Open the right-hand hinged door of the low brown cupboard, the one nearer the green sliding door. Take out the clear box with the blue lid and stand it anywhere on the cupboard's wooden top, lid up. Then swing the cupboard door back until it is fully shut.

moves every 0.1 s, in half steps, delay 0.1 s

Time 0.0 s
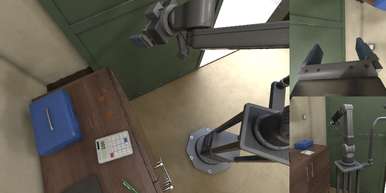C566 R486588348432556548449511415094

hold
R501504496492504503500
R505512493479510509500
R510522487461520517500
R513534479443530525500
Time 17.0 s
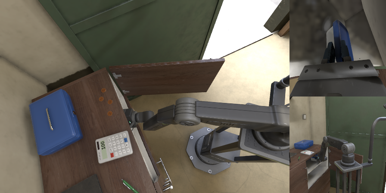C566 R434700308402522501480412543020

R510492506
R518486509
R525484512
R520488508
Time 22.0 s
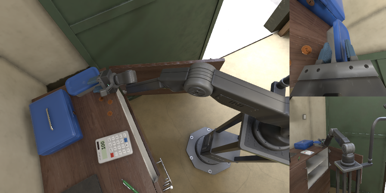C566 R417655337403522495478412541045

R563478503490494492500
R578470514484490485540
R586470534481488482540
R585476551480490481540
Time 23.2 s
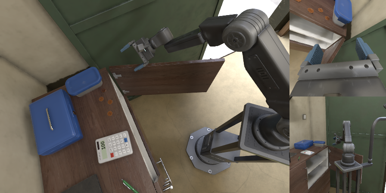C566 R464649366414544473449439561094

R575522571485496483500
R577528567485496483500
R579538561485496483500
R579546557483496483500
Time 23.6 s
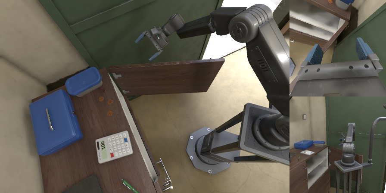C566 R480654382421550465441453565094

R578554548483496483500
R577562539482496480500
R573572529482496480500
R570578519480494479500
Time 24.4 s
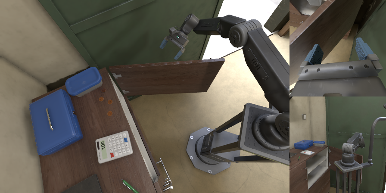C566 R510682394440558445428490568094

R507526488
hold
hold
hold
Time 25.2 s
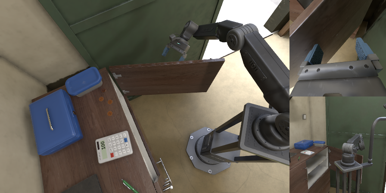C566 R512688388445557439426500567094

R501500460500504500500
R501500444498506499500
R497500426498510499500
R494500412500512500500
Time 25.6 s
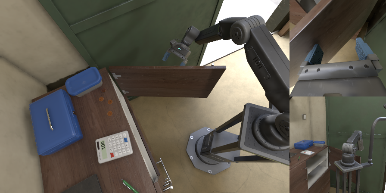C566 R512688378443557441428500569094

R488500401500514500500
R482500398500514500500
R476500398498514499500
R471500400498516499500
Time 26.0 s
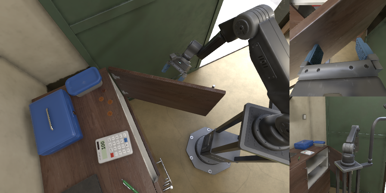C566 R509688358437557448436499577094

R462500401498516499500
R456500405500514500500
R450500409500514500500
R444500413500516500500
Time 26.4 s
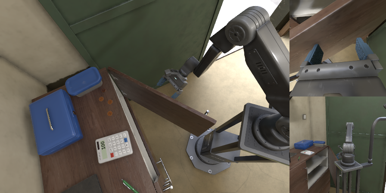C566 R501688337432557455445500583094

R438500417500516500500
R434500422500516500500
R430500427500516500500
R428500433500514500500
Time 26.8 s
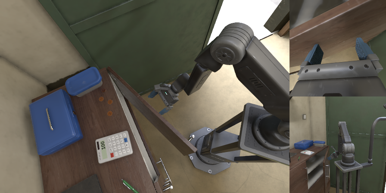C566 R487688320427558463455500589094

R430500444500514500500
R436500455499512502500
R445498465499510502500
R453498471500508500500
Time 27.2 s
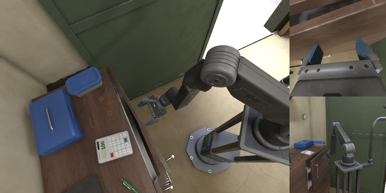C566 R473688308424557470463500593094

R465500480500506500500
R473500487500504500500
R481500493500504500500
R487500495
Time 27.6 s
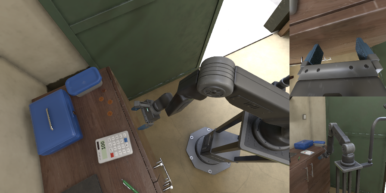C566 R466688304423557473467500594094

hold
R494500498500500500500
hold
hold
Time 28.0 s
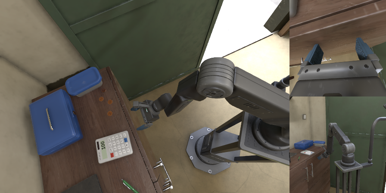C566 R465688304423558473467500595094

R515498506
R535492516
R560482528
R570470534
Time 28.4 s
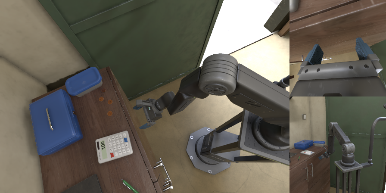C566 R470687306423557474468500595094

R569462532
R558460527
R542468519
R527476513
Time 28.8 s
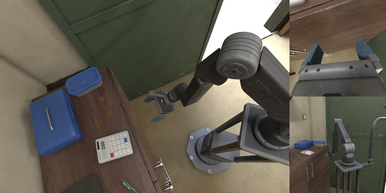C566 R484679313422557474468500595094

R513488505
hold
hold
R500500500
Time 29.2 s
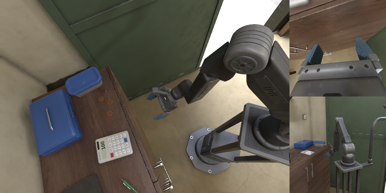C566 R486677314422557474468500595094

hold
hold
hold
hold
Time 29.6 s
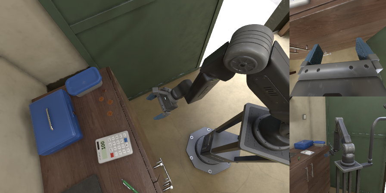C566 R486677314422557474468500595094

hold
hold
hold
hold
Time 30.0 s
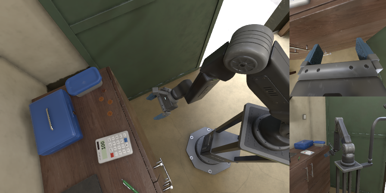C566 R486677314422557474468500595094

done
